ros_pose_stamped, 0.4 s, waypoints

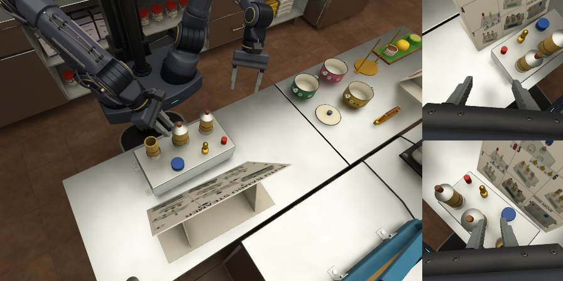R 437 -83 236, 36 38 -85, 73 -69 0, 26. L 424 216 254, 38 -32 -87, -64 -76 0, 70. Base. Camera 861 -230 918, -41 31 -86, 52 85 6
right_pose: {position: {x: 0.4369, y: -0.0833, z: 0.2364}, orientation: {x: -0.883, y: -0.381, z: -0.252, w: 0.107}}
right_gripper: {position: 0.0263}
left_pose: {position: {x: 0.4239, y: 0.2159, z: 0.2540}, orientation: {x: 0.907, y: -0.331, z: 0.243, w: 0.089}}
left_gripper: {position: 0.0701}
base: {forward: 0.0000, left: 0.0000, turn_left: 0.000}

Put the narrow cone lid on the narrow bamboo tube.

right_pose: {position: {x: 0.5090, y: -0.1750, z: 0.2151}, orientation: {x: -0.916, y: -0.299, z: -0.257, w: 0.082}}
right_gripper: {position: 0.0342}
left_pose: {position: {x: 0.4241, y: 0.2157, z: 0.2540}, orientation: {x: 0.907, y: -0.331, z: 0.243, w: 0.089}}
base: {forward: 0.0000, left: 0.0001, turn_left: 0.000}
